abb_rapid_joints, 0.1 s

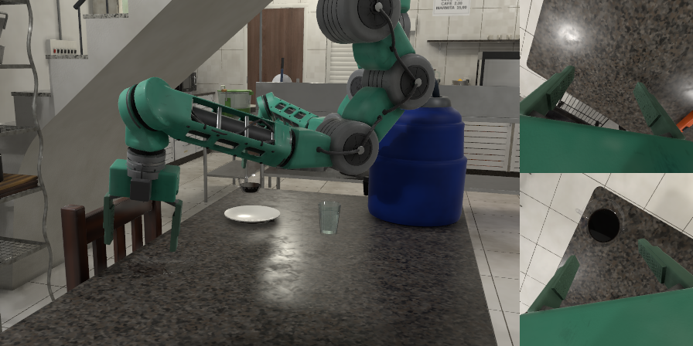R joints 36 7 20 76 147 97 -19, 465 -599 910, 26 -28 -93, -73 -68 0, 104. L joints 40 -37 67 78 141 131 -156, 333 463 974, 15 -8 -99, -94 -33 -12, 104. Torso joints 397. Base. Camera -136 1231 1283, 30 -93 -21, -95 -31 1
T_ROB_R: MoveAbsJ [36.3,6.6,20.1,75.6,146.6,96.7,-19.0], vmax, fine, tool0;
T_ROB_R: g_MoveTo 104.0;
T_ROB_L: MoveAbsJ [39.7,-37.2,67.3,78.3,141.4,131.3,-155.8], vmax, fine, tool0;
T_ROB_L: g_MoveTo 104.0;
Set_torso [396.5];
Set_base [0.0,0.0,0.0];

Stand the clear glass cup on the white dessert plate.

T_ROB_R: MoveAbsJ [36.4,7.0,19.8,75.2,146.8,96.1,-18.8], vmax, fine, tool0;
Set_base [0.0,-0.3,0.0];
